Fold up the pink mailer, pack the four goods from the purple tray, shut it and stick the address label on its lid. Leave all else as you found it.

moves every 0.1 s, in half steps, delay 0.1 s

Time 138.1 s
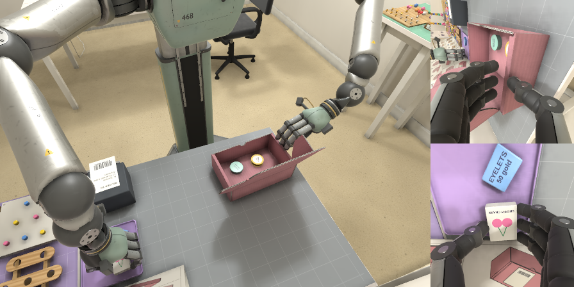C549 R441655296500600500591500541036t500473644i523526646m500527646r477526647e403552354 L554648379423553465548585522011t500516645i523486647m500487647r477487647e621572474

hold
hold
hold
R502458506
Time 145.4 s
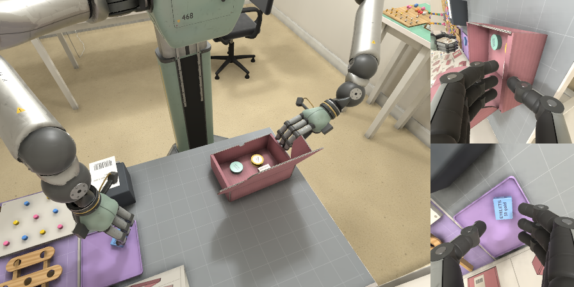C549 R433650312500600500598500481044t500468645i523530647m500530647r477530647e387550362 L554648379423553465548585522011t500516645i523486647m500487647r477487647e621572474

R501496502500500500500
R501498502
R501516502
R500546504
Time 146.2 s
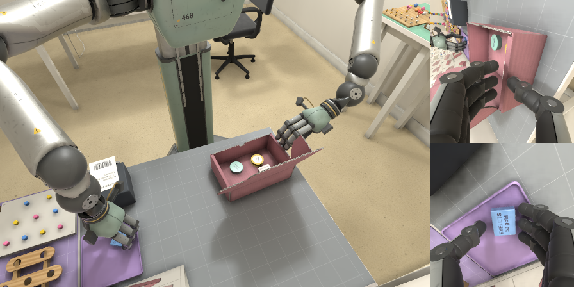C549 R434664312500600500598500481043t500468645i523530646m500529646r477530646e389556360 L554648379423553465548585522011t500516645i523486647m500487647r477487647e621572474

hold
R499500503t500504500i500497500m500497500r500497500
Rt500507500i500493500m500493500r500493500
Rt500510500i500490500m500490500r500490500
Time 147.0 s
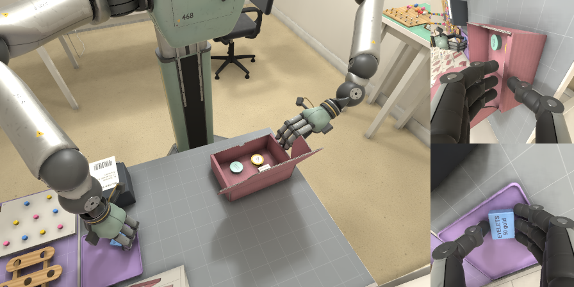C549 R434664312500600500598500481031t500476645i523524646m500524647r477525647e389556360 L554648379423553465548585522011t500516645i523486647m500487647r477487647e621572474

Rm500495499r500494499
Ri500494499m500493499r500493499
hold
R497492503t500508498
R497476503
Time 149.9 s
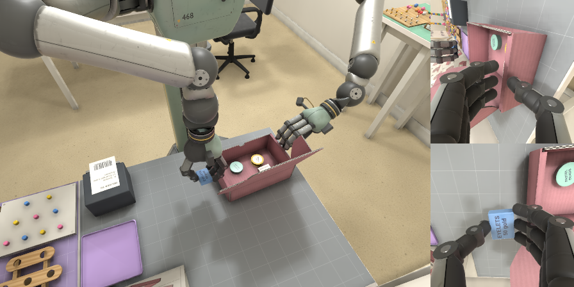C549 R499640349497600492592506539030t500476645i523523646m500523647r477523647e434538352 L554648379423553465548585522011t500516645i523486647m500487647r477487647e621572473

R597500533496500506500e623496517
R592506532496500506500e620496527
R582512528495500504500e608492534
R553534517
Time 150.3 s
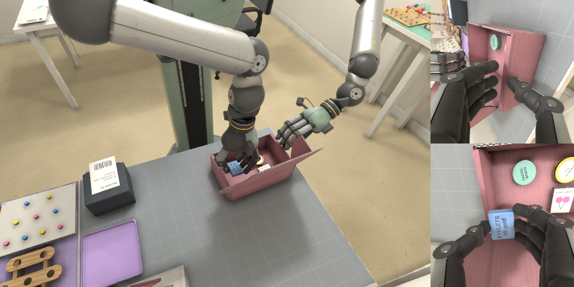C549 R519642355492599489591512539030t500476645i523523646m500523647r477523647e460536357 L554648379423553465548585522011t500516645i523486647m500487647r477487647e621572473

R525560507498500501500
R504576498
R498578496
R496564495
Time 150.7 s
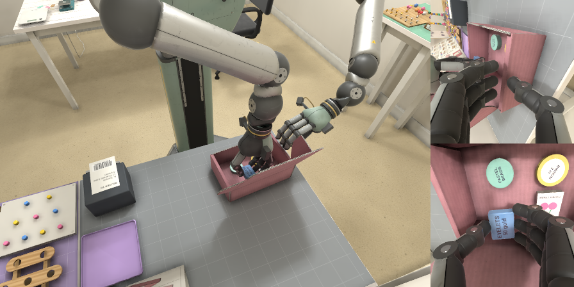C549 R523655356491599489591513539030t500476645i523523646m500523647r477523647e467546358 L554648379423553465548585522011t500516645i523486647m500487647r477487647e621572473

R495546498t500507498i500497499m500496499r500497499
R496522500t500502500i500499500m500499500r500499500
Rt500499500i500501500m500501500r500501500
hold
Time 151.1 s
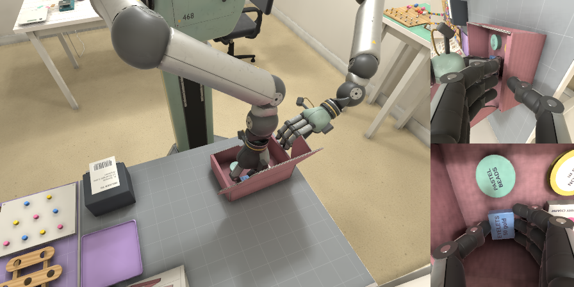C549 R523663355491599489591513539031t500474645i523523646m500523647r477524647e468551357 L554648380423553465548585522011t500516645i523486647m500487647r477487647e621572473

Rt500499500i500502500m500501500r500501500
Ri500502500m500501500r500501500
Rt500497500i500504501m500503500r500503500
Rt500495500i500506501m500504500r500504500
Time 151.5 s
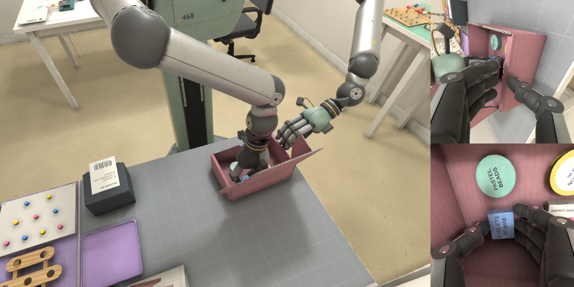C549 R523663355491599489591512539033t500473645i523524646m500525647r477525647e468551357 L554648380423553465548585522011t500516645i523486647m500487647r477487647e621572473

Rt500496500i500507501m500504500
R496500502t500498500i500507501
Ri500507501
hold
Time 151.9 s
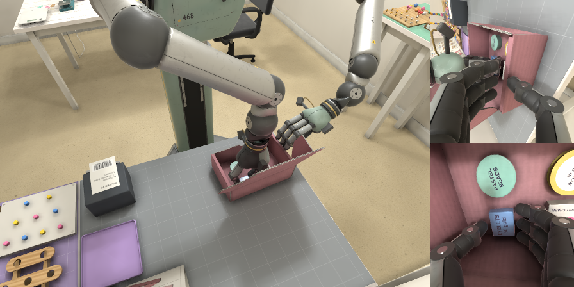C549 R522663355491599489591512539041t500470645i523527646m500529647r477529647e467550357 L554648380423553465548585522011t500516645i523486647m500487647r477487647e621572473

Ri500506501
hold
R498494501
R502456504
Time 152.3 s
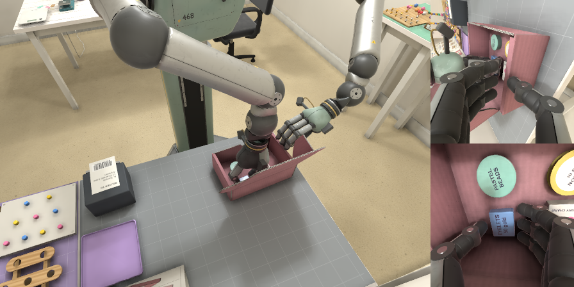C549 R522662355491599489591512539041t500470645i523531647m500529647r477529647e467550357 L554648380423553465548585522011t500516645i523486647m500487647r477487647e621572473

R504414509i500501500
R505392513i500497500
R504398514e495432513
R501436506e501452513
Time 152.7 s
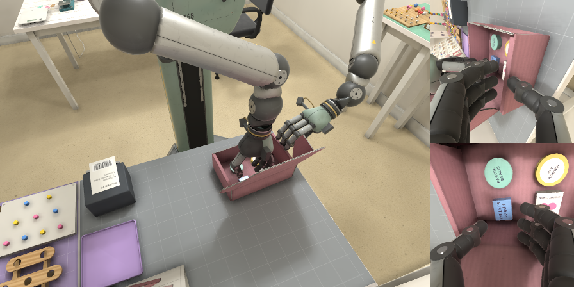C549 R524645357492599488591512539041t500470645i523531647m500529647r477529647e465537358 L554648380423553465548585522011t500516645i523486647m500487647r477487647e621572473

R499478503
hold
hold
hold
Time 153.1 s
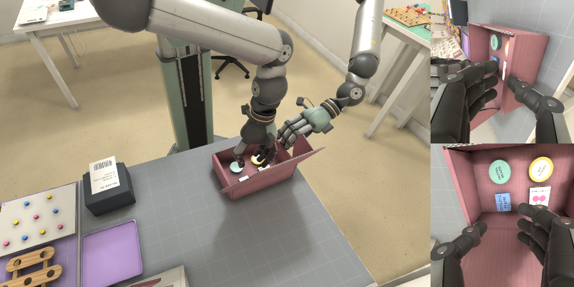C549 R524640357491599489591512539041t500470645i523529647m500529647r477529647e465535359 L554648379423553465548585522011t500516645i523486647m500487647r477487647e621572473

hold
hold
R496500502
R496500500
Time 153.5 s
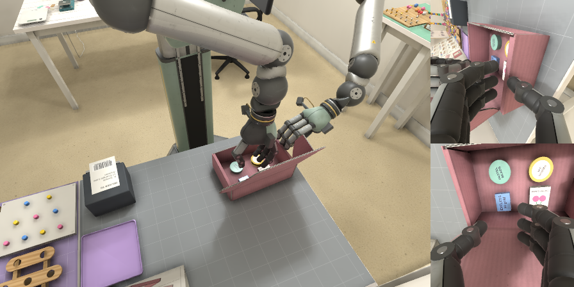C549 R524640358491599489591513539041t500470645i523529647m500529647r477529647e465535359 L554648380423553465548585522011t500516645i523486647m500487647r477487647e621572473

R496498500
hold
hold
R474494505505488491500t500497500i500502500m500503500r500503500 L503512507499502498500
R451490508509476485500t500494500i500506500m500506500r500506500 L509526511499504498500
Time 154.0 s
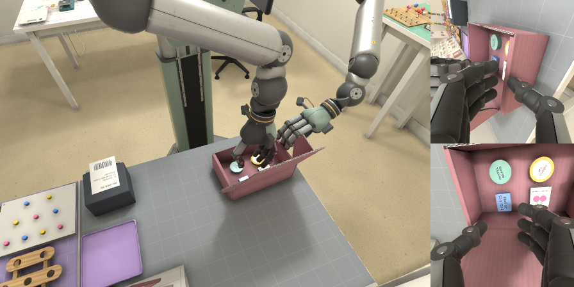C549 R522640358494599490590510542042t500470645i523529647m500529647r477529647e461535358 L555649380423553465548585522011t500516645i523486647m500487647r477487647e621572473

R440486506510470483500t500490500i500509500m500509500r500509500 L503526507
R440486508509468481500t500488500i500511500m500511500r500511500 L499520503
R443486509511470480500t500487500i500512500m500512500r500512500 L499516503
R445490508512470482500t500488500i500511500m500511500r500511500 L496514502502500499500
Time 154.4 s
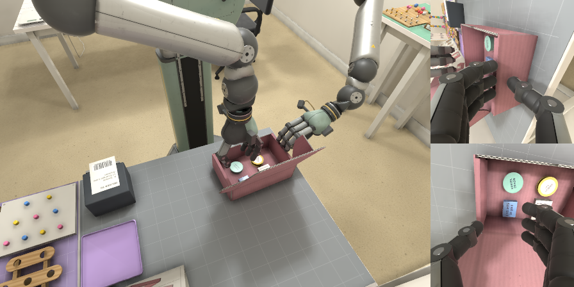C549 R512637359507600495580497560060t500461645i523538647m500538647r477538647e437534353 L556652381422552465548585520015t500516645i523483647m500483647r477483647e621574473

R445490504510470483500i500508499 Li500504499m500504499r500504499
R448488505510470483500e400502506 L494510501i500505499m500505498r500505498
R454488504507470482500e409506511 Li500506498m500506498r500506498
R462490503503470481500 Li500507498m500507498r500507498
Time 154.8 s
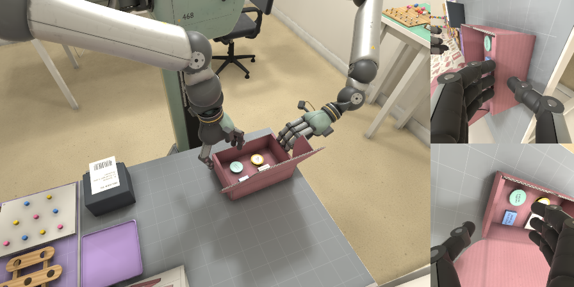C549 R500635361522597507561481577078t500451645i523548646m500547647r477547647e415535354 L556652381422552466548586520015t500516645i523483647m500483647r477483647e621574473

R471490497500470478500 Lm500507498r500507498
R476492495497472477500 Li500507498m500508498r500507498
R480494493495474478500 Li500508498r500508498
R485494491495472478500 Lm500508498r500508498
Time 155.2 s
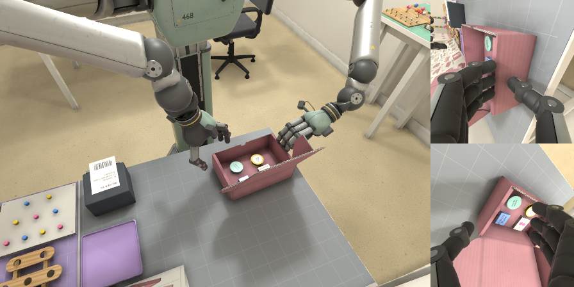C549 R495633361534593510542475587079t500451645i523548646m500547647r477547647e399539357 L556652381422552466548586520015t500516645i523484647m500483647r477483647e621574473

R486496488494472476500 Li500508498m500508498r500508498
R484498487494472476500 Li500508498m500508498r500508498
R483498486494472476500 Li500508498m500509498r500509498
R482500484492472477500 Li500509498
